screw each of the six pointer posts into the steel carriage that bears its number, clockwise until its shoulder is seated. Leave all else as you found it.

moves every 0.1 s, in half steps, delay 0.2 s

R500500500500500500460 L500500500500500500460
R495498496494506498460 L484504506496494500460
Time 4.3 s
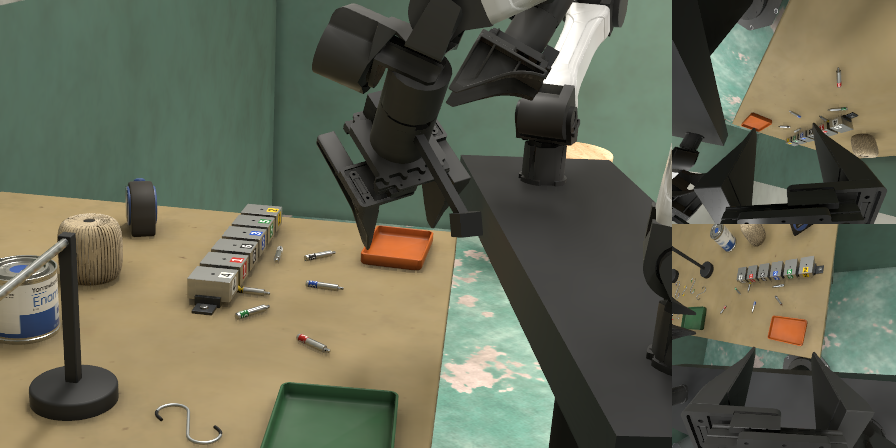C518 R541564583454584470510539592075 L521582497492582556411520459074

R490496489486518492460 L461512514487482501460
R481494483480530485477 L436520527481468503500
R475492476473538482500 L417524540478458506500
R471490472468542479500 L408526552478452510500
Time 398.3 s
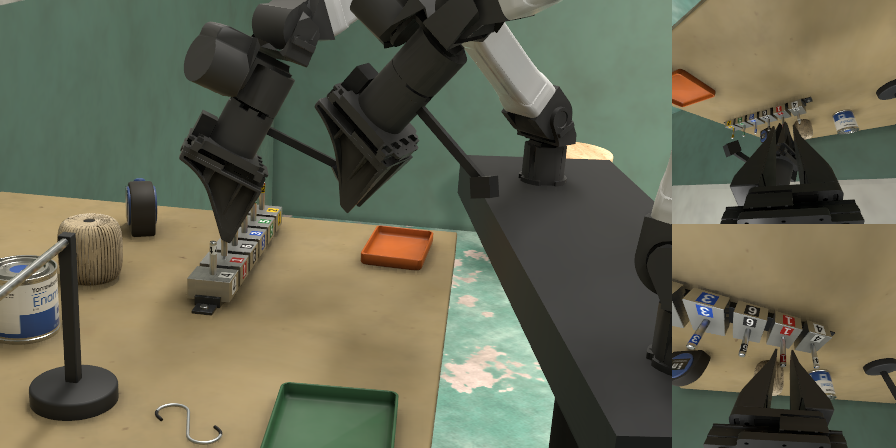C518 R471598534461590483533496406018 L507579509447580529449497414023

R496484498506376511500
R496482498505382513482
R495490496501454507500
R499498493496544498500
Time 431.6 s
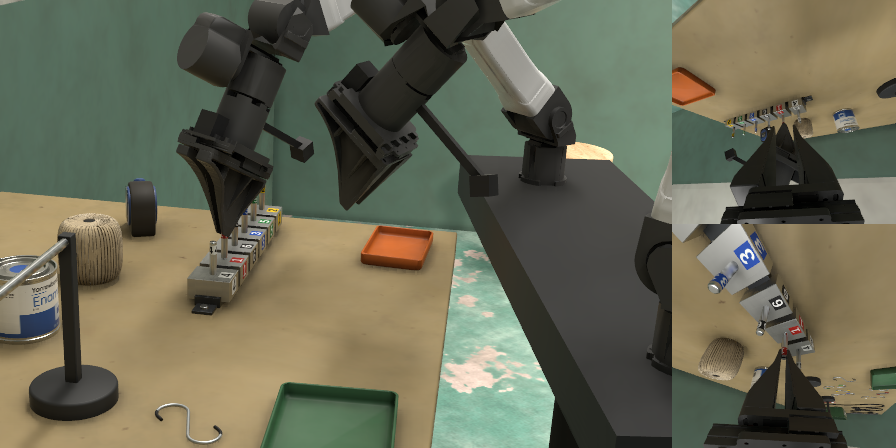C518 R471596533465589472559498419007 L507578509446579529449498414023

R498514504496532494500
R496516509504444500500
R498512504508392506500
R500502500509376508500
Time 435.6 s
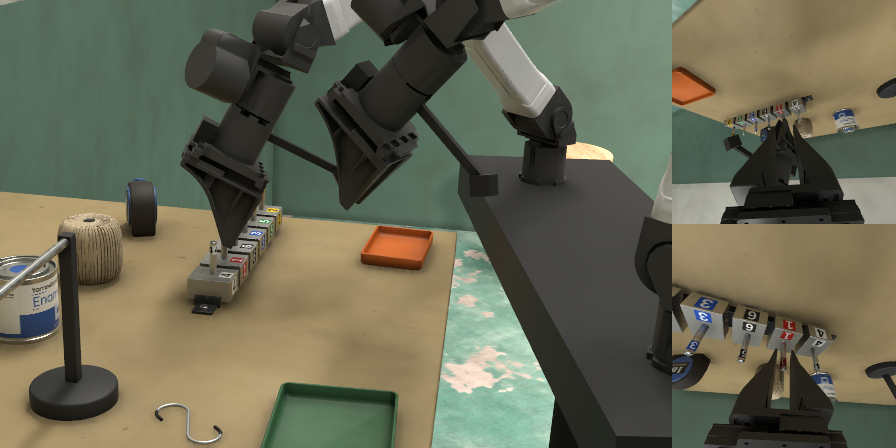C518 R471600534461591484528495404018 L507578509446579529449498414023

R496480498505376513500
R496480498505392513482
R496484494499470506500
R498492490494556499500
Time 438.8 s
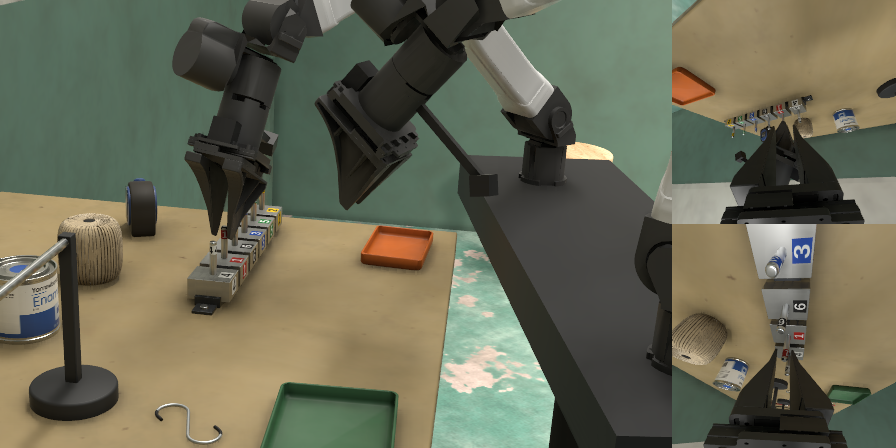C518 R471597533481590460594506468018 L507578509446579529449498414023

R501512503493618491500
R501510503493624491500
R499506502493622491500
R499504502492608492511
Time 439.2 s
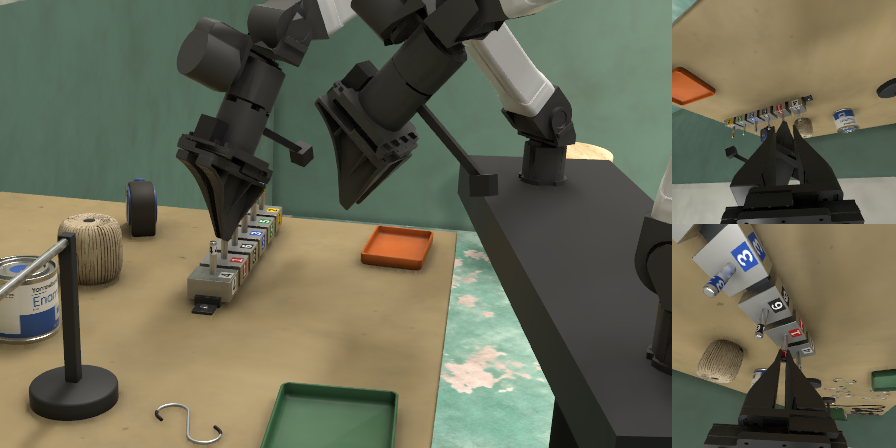C518 R471597533465590472559498419007 L507578509446579529449498414023

R498506504495530496500
R501508503501446498500
R501506503507392505500
R500494500507378509500
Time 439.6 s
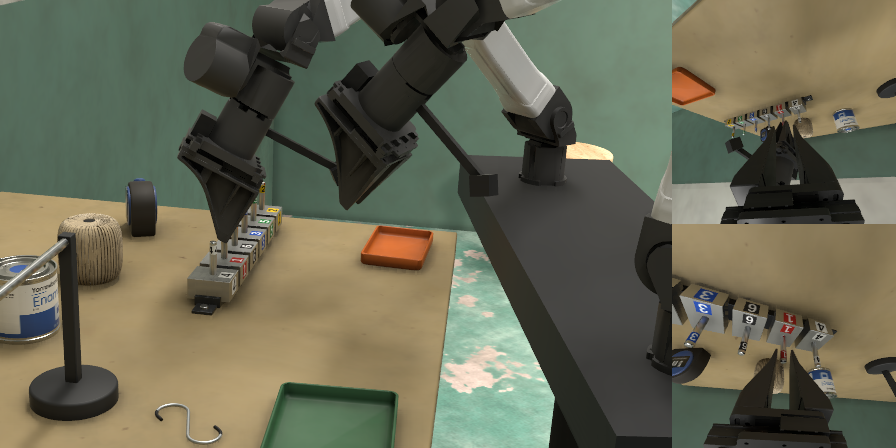C518 R471599534460590485528496404018 L507578509446579529449498414023

R498484499506378511500
R496482498504394511483
R496486494499470506500
R498496490494558498500
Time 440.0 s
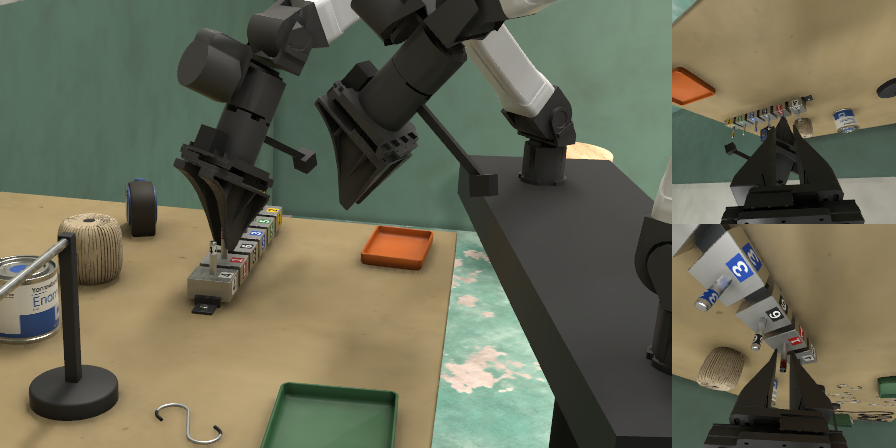C518 R472599535478590464589503454008 L507578509446579529449498414023

R493498495493608495500
R493498495493622497500
R492494494492624499500
R489490495490608498511
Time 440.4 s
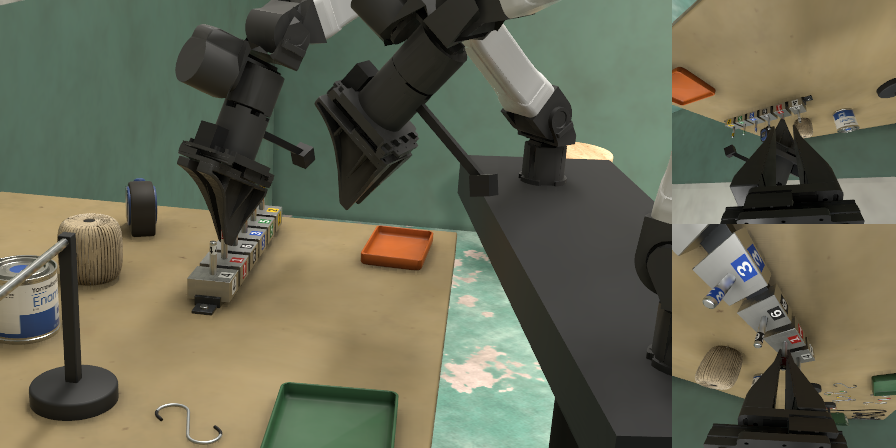C518 R472599534467591474559498419007 L507578509446579529449498414023

R489492500493528501500
R491496500498444504500
R493496501505392509500
R496488500506378511500
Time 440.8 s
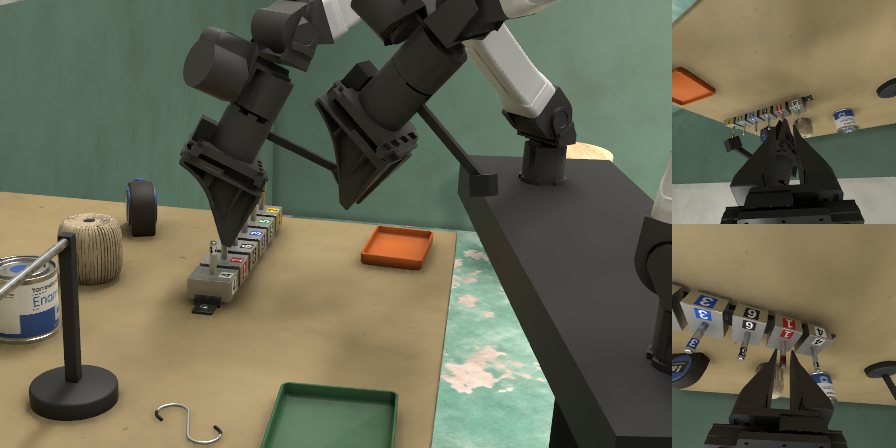C518 R472599534460591488519495402018 L507578509446579529449498414023

R496482498505376513500
R498482499505392513482
R498484495499472506500
R499494493496558498500
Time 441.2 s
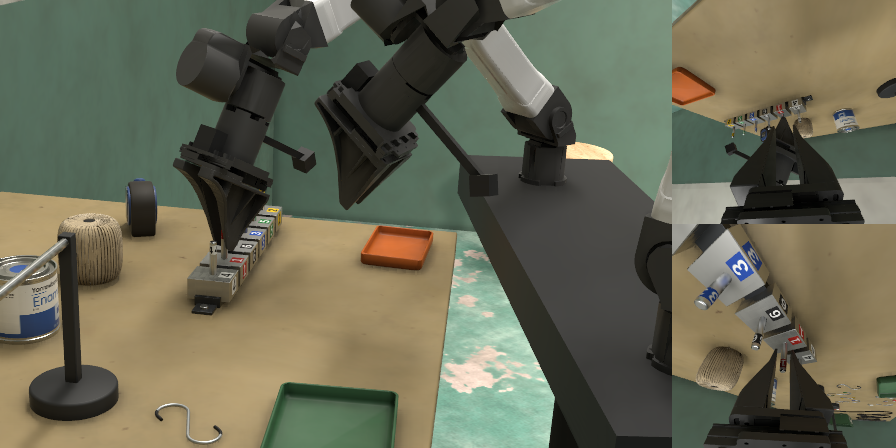C518 R472599534478590463589503454011 L507578509446579529449498414023

R497494497492610494500
R497494497491622496500
R495490496491622496500
R493486497491610496511
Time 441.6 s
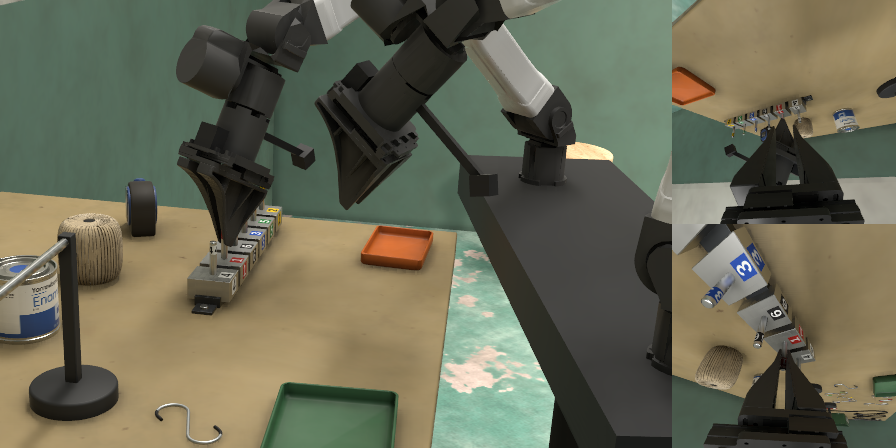C518 R472599534467591474559498419007 L507578509446579529449498414023

R491488500494532499500
R492494503500444504500
R497498503505392509500
R497490501507378509500
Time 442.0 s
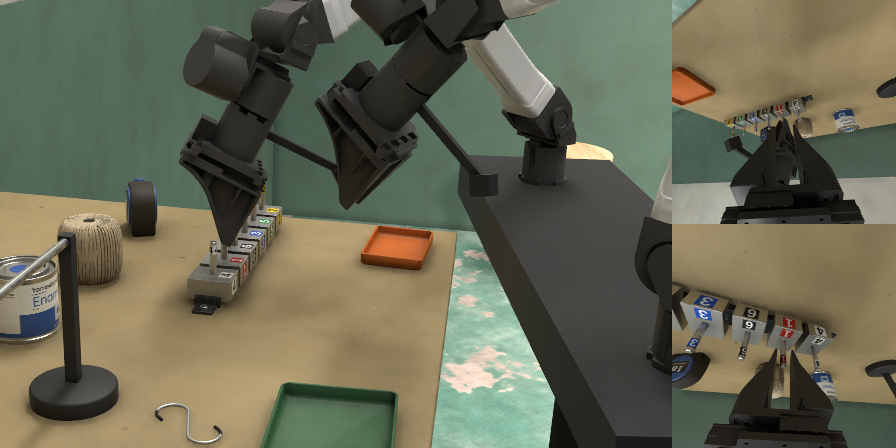C518 R471598534459591487519495402018 L507578509446579529449498414023

R496482498506378511500
R494480498505394513482
R495492496499474506500
R500504496495556496500
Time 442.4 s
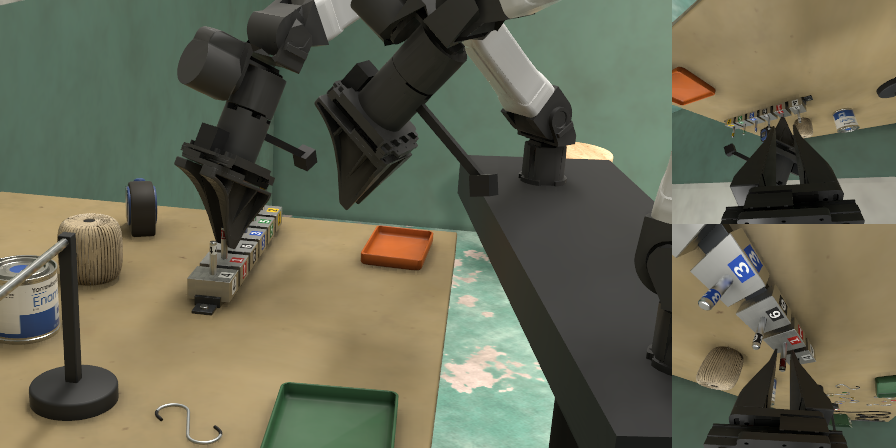C518 R472599534476590465585502447018 L507578509446579529449498414023

R498508499492610492500
R496506498494622493500
R496502498492622494500
R494498499491608496511
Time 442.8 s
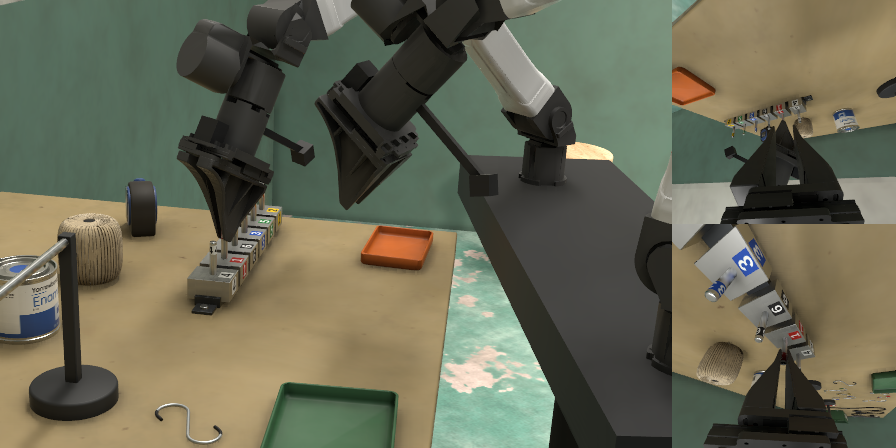C518 R472598534466590473559498419007 L507578509446579529449498414023

R493500501494530498500
R495504502500446500500
R496502500503394503500
R496500500503380508500
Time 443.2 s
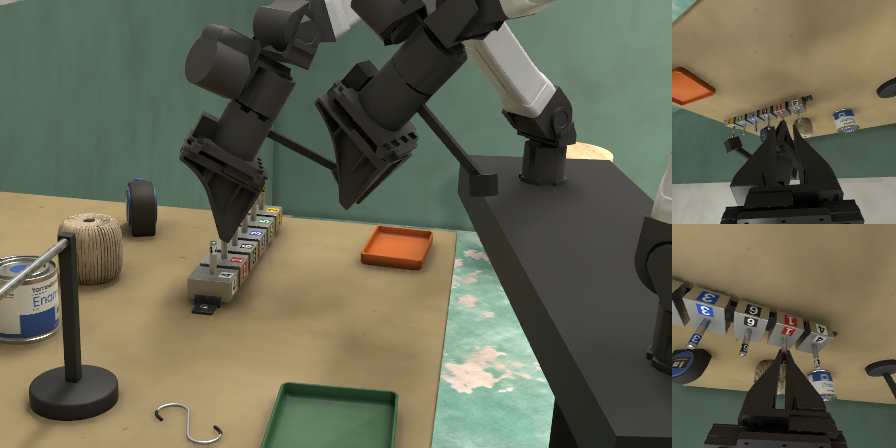C518 R471598534460590485528497404007 L507578509446579529449498414023

R496500500506376511500
R498498499506394511482
R502500494501472503500
R501504492495558496500
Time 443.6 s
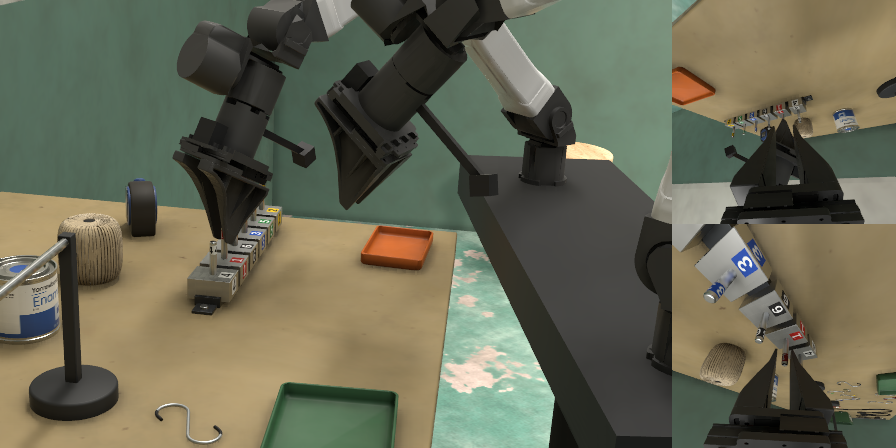C518 R472598535477590463589504454014 L507578509446579529449498414023

R495506496492610492500
R495506496492622494500
R493502497491622496500
R490498498491608496511
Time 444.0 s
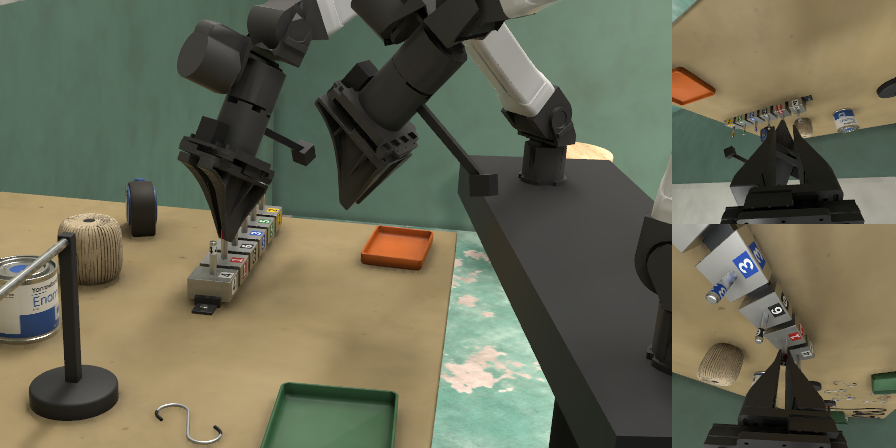C518 R472598534464591477550497414007 L507578509446579529449498414023

R491500500494532499500
R493502501500444504500
R495500502506392507500
R496488500507376509500
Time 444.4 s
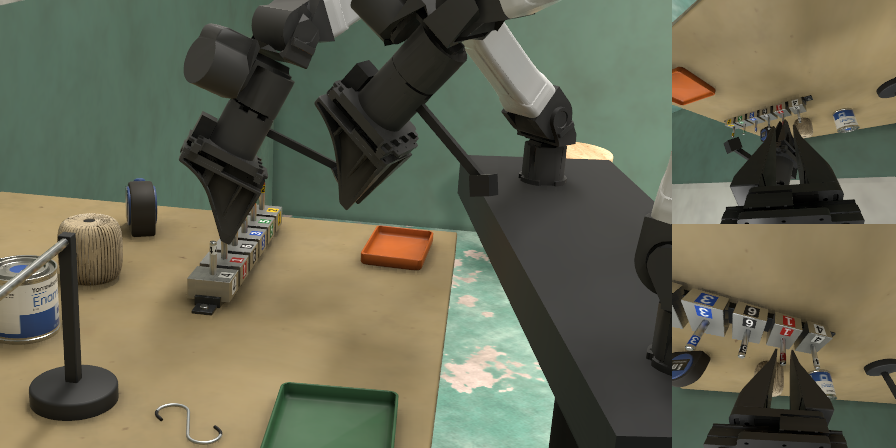C518 R471599534460590485527495404018 L507578509446579529449498414023

R494480499505374513500
R494480498503392512482
R494486493499470506500
R497498492496558500500
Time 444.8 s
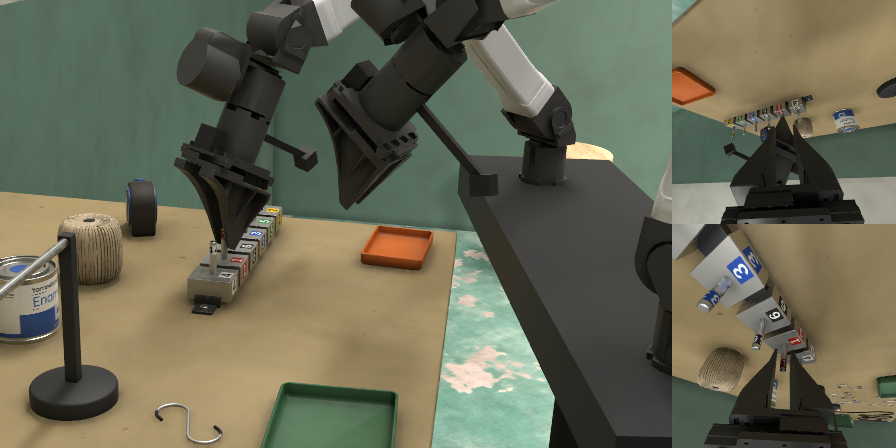C518 R472599535478590463589503454018 L507578509446579529449498414023

R496504498492610494500
R496504498492624494500
R494500498492626494500
R493496497491610496511
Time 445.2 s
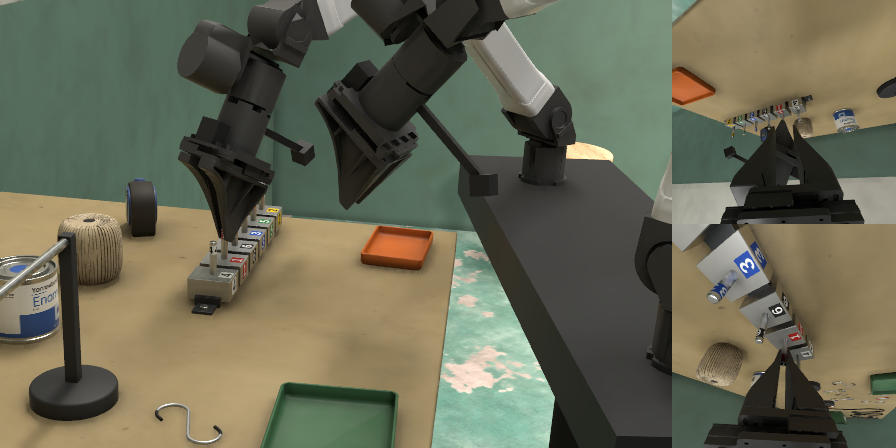C518 R472598534464590476550497414007 L507578509446579529449498414023

R491498500494530499500
R491504505501444503500
R494504504508390508500
R497492501509378510500
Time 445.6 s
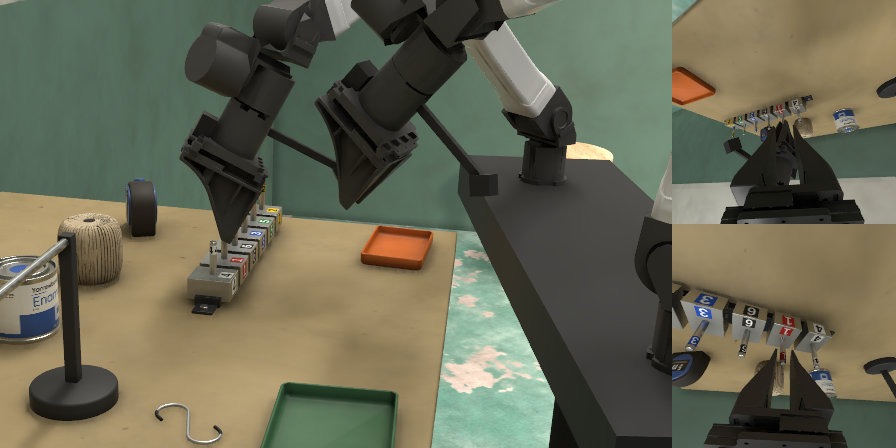C518 R471599534460590484528495404018 L507578509446579529449498414023

R498486499508376512500
R497486501506388511500
R492486499500426509500
hold
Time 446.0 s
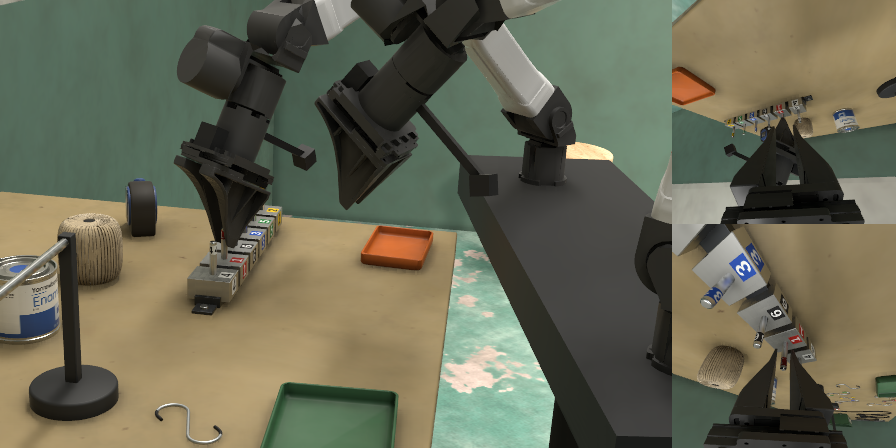C518 R472598535478590463590503456018 L507578509446579529449498414023

R496506500500494500500
hold
R499510502501508498482
R503514499498546495500
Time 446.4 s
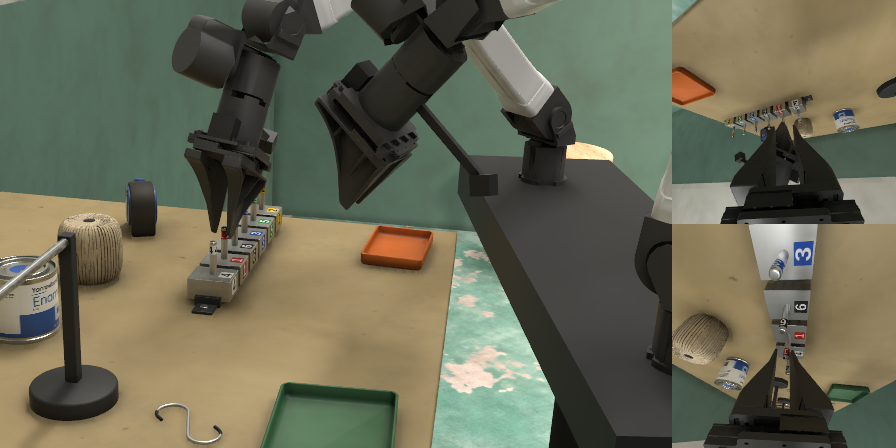C518 R471596534481590460595506468018 L507578509446579529449498414023

R500516500497590492500
R497518501495616491500
R497516501494624493500
R498512499494624493500
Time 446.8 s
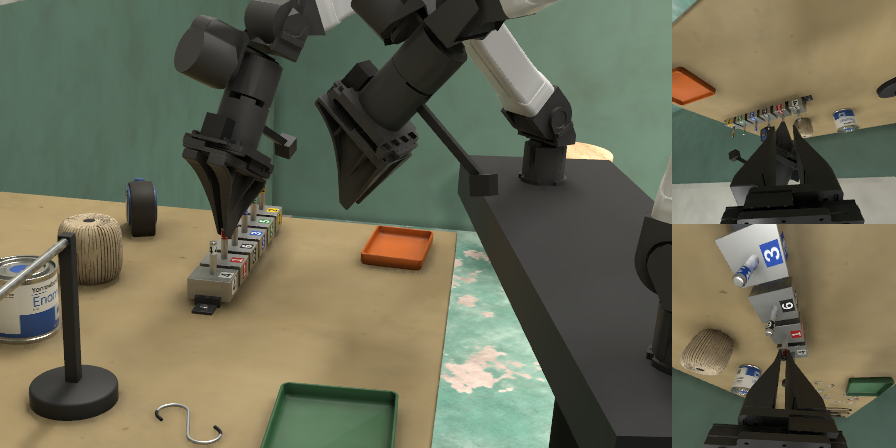C518 R472597534471590466575499434007 L507578509446579529449498414023

R496510500492608494511
R495512502495532496500
R497514503502446501500
R497510503508392506500
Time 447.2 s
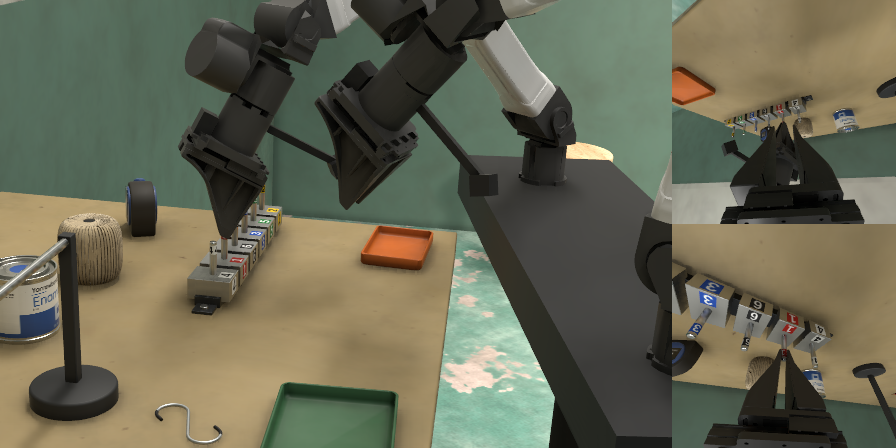C518 R471597534458590490510494401018 L507578509446579529449498414023

R500504504509378508500
R497494501509376510500
R498494499507392509482
R500498496500470504500
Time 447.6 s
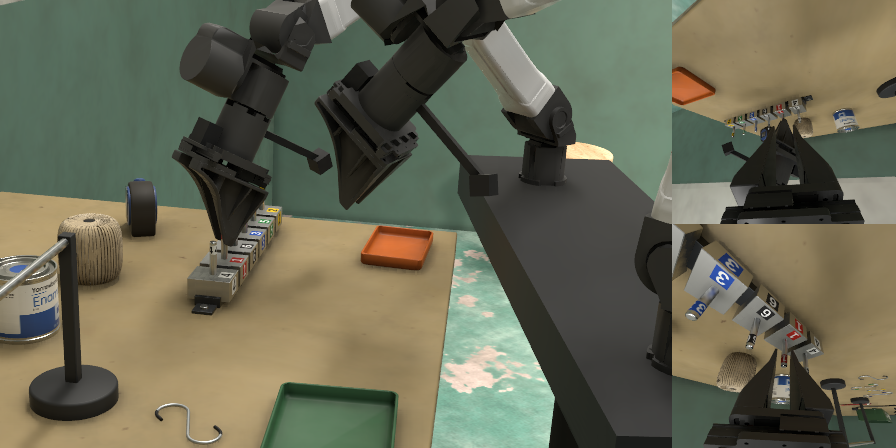C518 R471599534470590469572500431018 L507578509446579529449498414023

R501508494495558496500
R498512499492610492500
R496510498492622492500
R494504498492624494500
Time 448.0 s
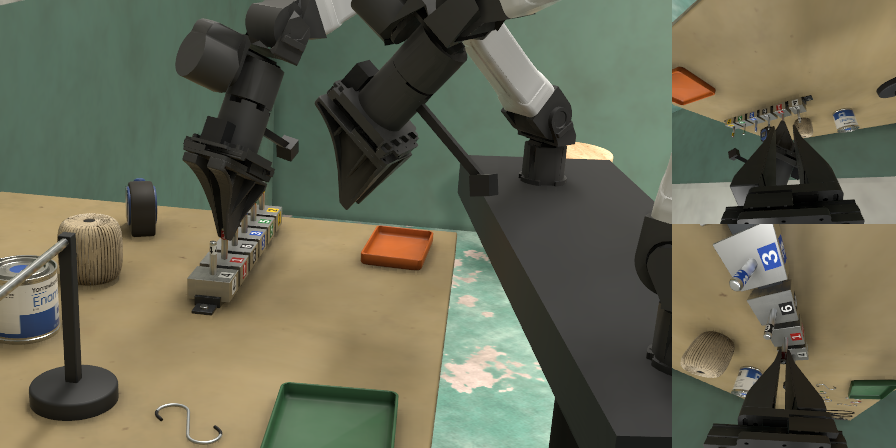C518 R472597534469590470567499426007 L507578509446579529449498414023

R493500497492608494511
R493502501494530498500
R495506502501444503500
R497504503506390507500
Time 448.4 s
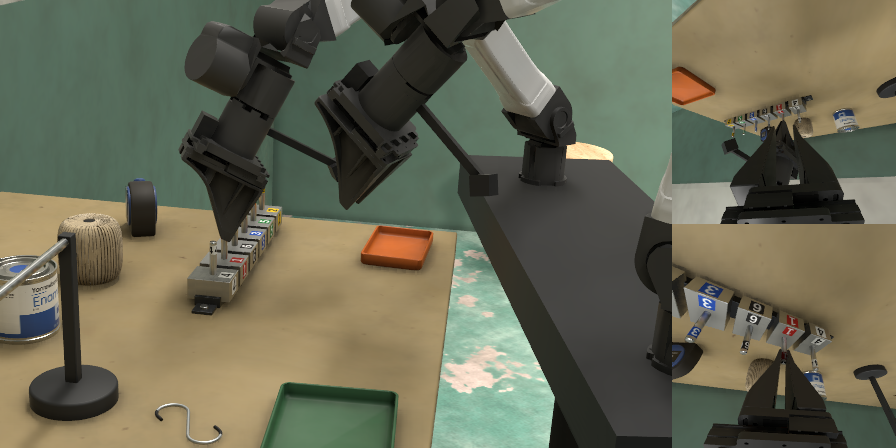C518 R471598534459590490512494401018 L507578509446579529449498414023

R496490498507376509500
R494482498505378513500
R495482496503394512482
R496490494499472506500
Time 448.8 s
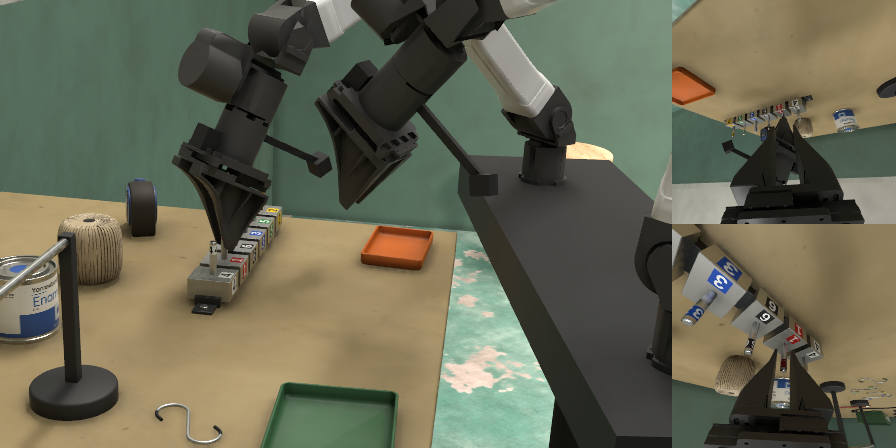C518 R472599534474591467579501439018 L507578509446579529449498414023

R499500493496558498500
R497502497493608495500
R497500497492622494500
R495496496491624496500
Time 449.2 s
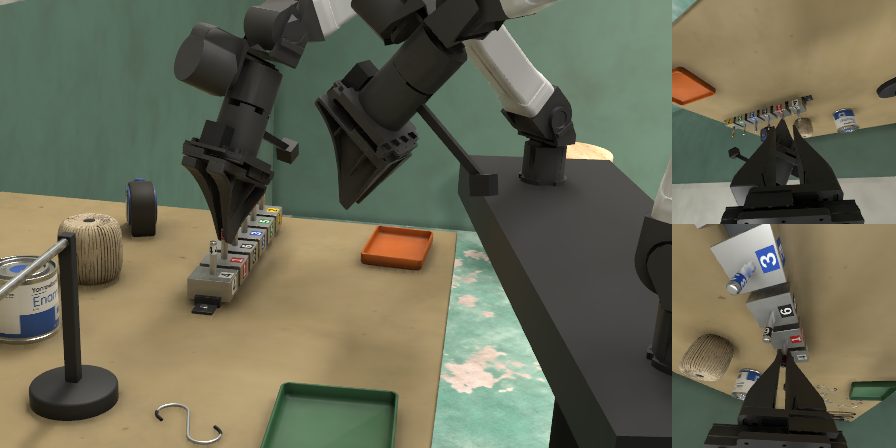C518 R472598534469590471567499426007 L507578509446579529449498414023

R493492495491608496511
R492494499494532499500
R493498501498444504500
R495500502506392507500
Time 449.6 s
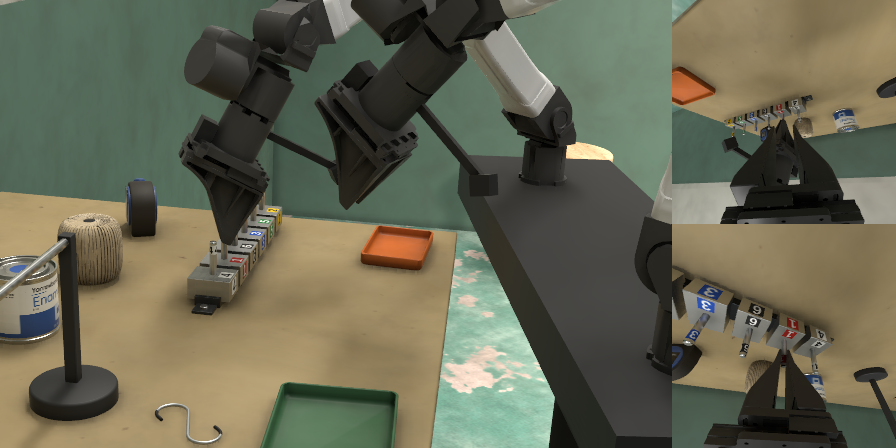C518 R472598534459591490512495401018 L507578509446579529449498414023

R497490501509376510500
R496482498505374513500
R494482498503394512482
R496486494499472506500
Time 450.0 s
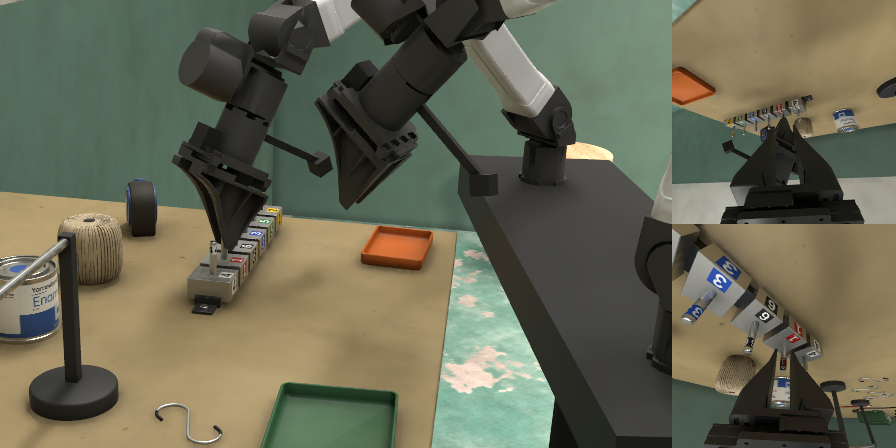C518 R472600534471591469572500431018 L507578509446579529449498414023

R497496492496558498500
R497498497492608494500
R495496496491622496500
R495492496491624496500
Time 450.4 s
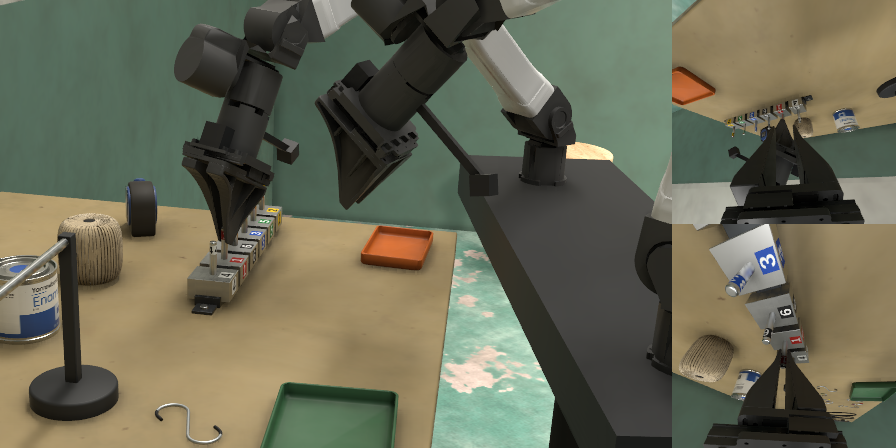C518 R472599534472591468575500433007 L507578509446579529449498414023

R493488497491608496511
R491492500494530499500
R493494501498444504500
R493494501503392508500
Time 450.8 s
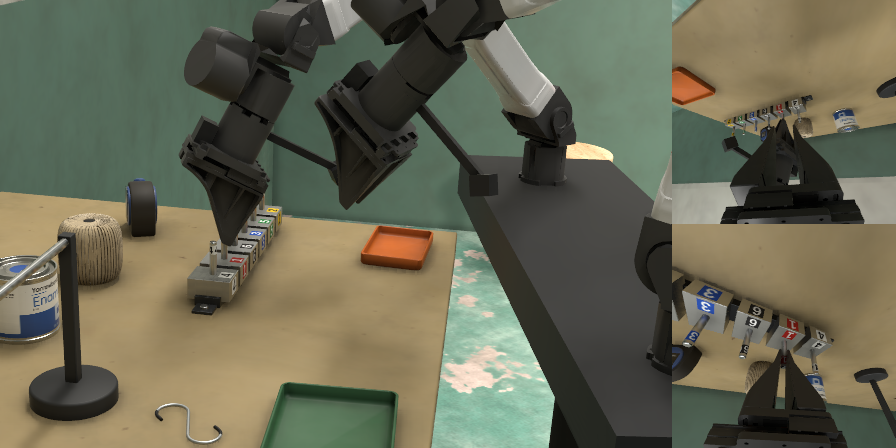C518 R472599534459591491510495401018 L507578509446579529449498414023

R496488500506376511500
R496482498506378511500
R499482497506394511482
R497488492499472506500
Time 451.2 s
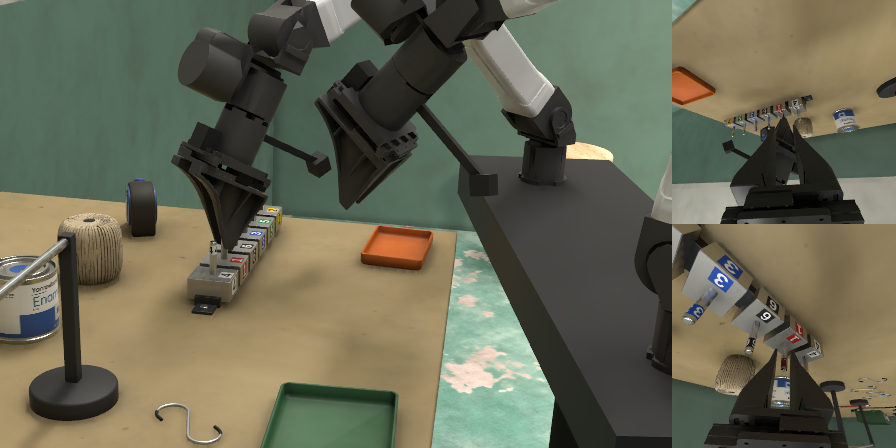C518 R472600534473591467579501439018 L507578509446579529449498414023

R501504492494558498500
R497504497492610494500
R495504496492622494500
R495500496492624494500
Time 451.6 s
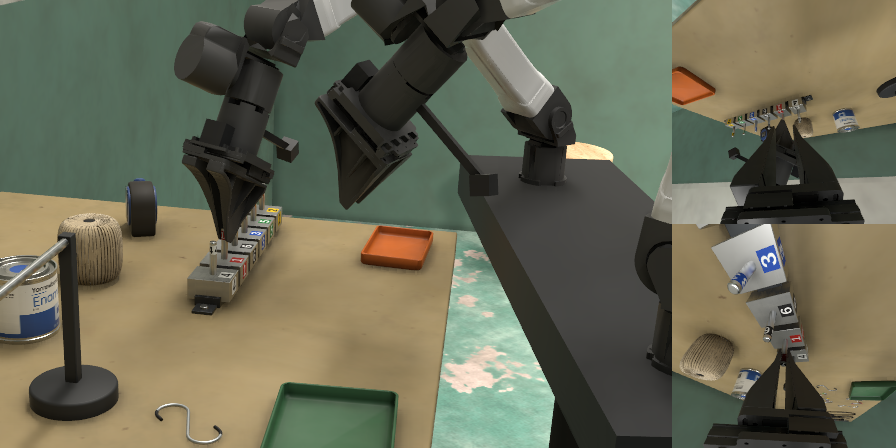C518 R472598534469590470567499426007 L507578509446579529449498414023

R493496497491608496511
R492498499494530499500
R493500501501444503500
R497500503506392507500
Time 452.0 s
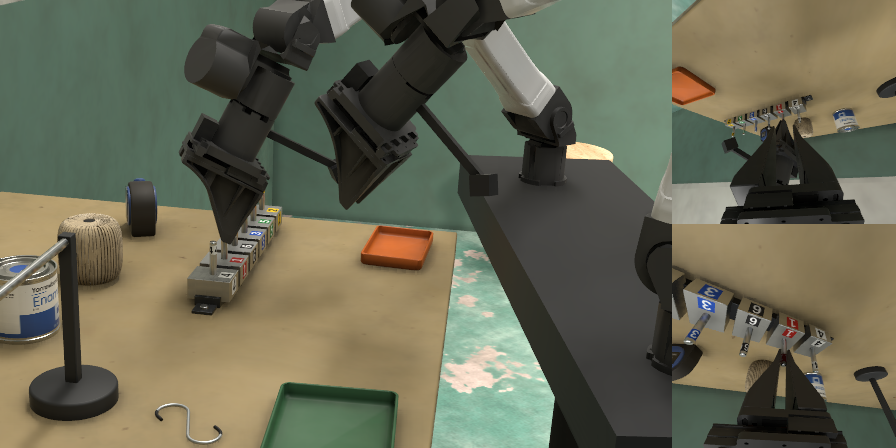C518 R472598534459590490513494401018 L507578509446579529449498414023

R497492501507376509500
R498486499506376511500
R497484497505392513482
R496490494499472506500
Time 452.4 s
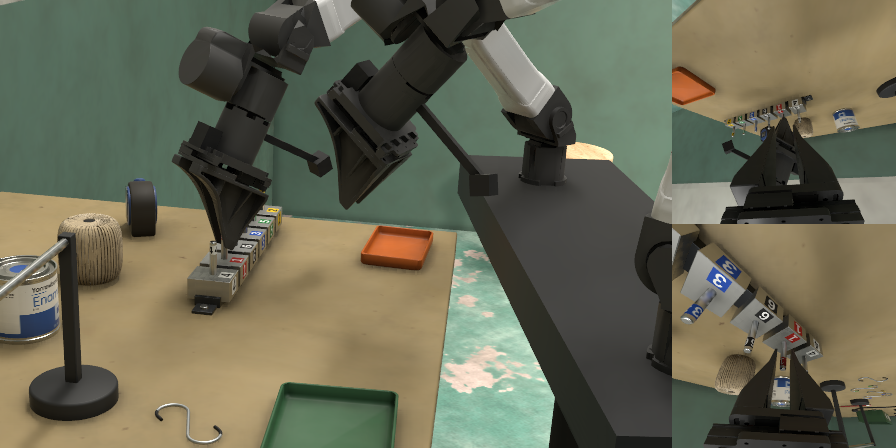C518 R472600534471591469572500431018 L507578509446579529449498414023

R501500492494558498500
R498502495492610494500
R498502495492622494500
R495498496490622493500
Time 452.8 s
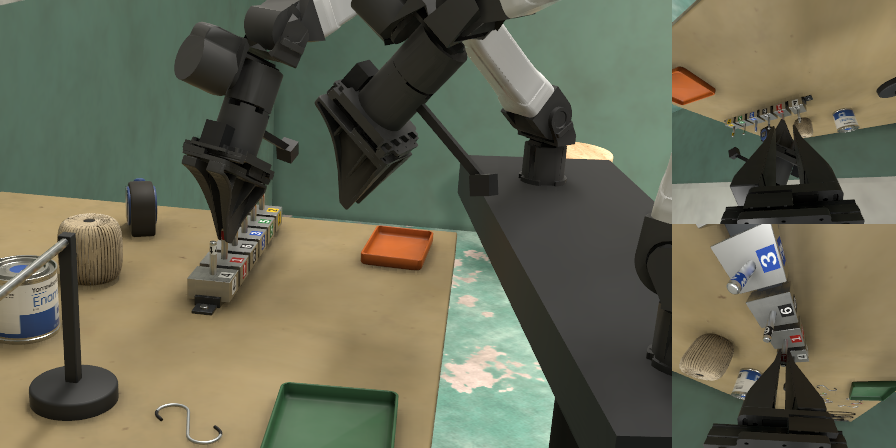C518 R472598534471590468574500433007 L507578509446579529449498414023

R493494497489606495511
R494496499494530498500
R493500501501446503500
R493502501506392507500
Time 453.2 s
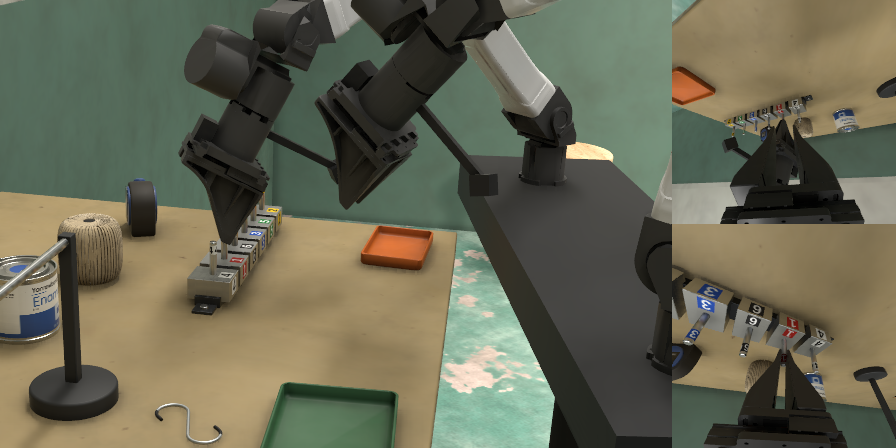C518 R472598534459591491510494401018 L507578509446579529449498414023

R496496500507376509500
R496488498506374511500
R496488498506386511500
R494488498502426510500
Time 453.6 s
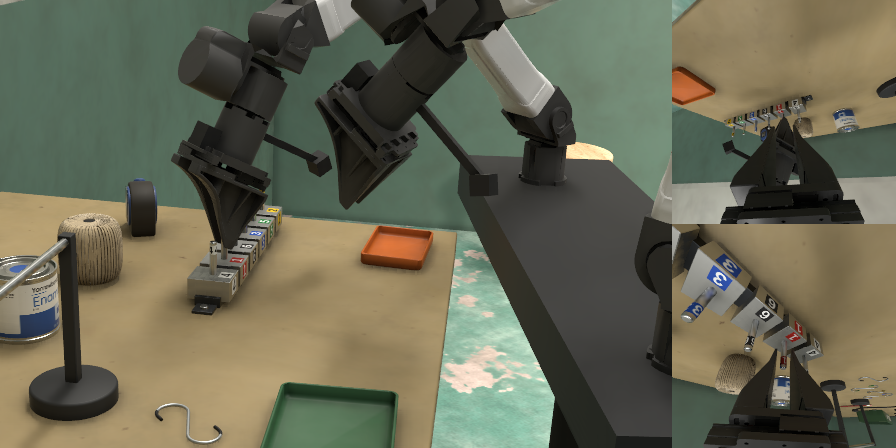C518 R471600534470590469572500431018 L507578509446579529449498414023

R494498498500470504500
hold
R497506501
hold
